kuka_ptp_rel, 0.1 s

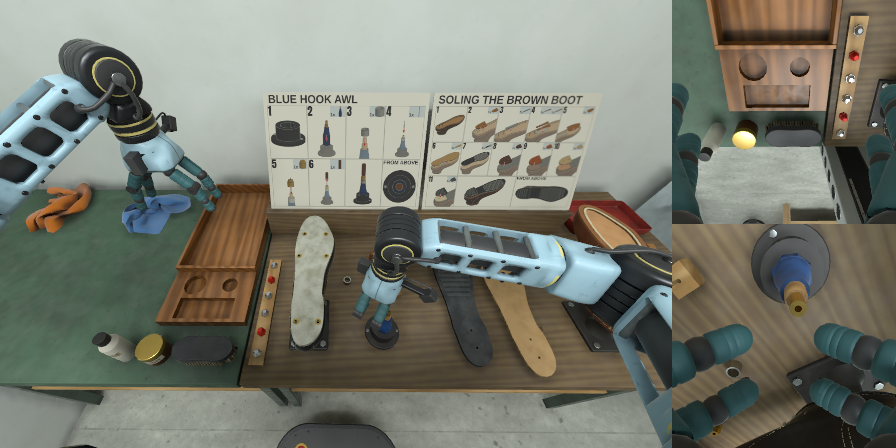R joints 68 37 -84 118 -108 91 108, 373 -80 111, 0 2 -100, -88 48 1, 30, tips 19 -24 109, 19 23 109, -19 23 109, -19 -23 109. L joints 78 55 -58 92 -96 113 -56, 497 313 287, 0 0 -100, 0 -100 0, 112, tips 19 66 131, 19 -66 131, -19 -66 131, -19 66 131. Torso joints 727. Base. Camera 132 2 625, 67 1 -74, 2 -100 0

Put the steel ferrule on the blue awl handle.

R: PTP_REL {A1 -0.65, A2 0.66, A3 0.61, A4 -1.20, A5 0.42, A6 -2.79, A7 -5.13}
R: GRIP(30.4)
L: PTP_REL {A1 0.00, A2 0.03, A3 0.01, A4 0.05, A5 0.02, A6 0.00, A7 0.03}
